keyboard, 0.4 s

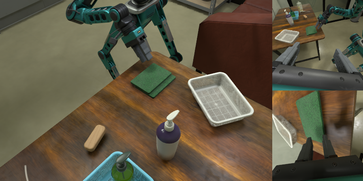R 20 665 783, 50 74 -45, -56 67 49, 29. L 386 421 1069, -71 45 -54, -48 25 84, 94. Camera 725, -2 74 67, 100 3 0

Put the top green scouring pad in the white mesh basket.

R> d1 f11
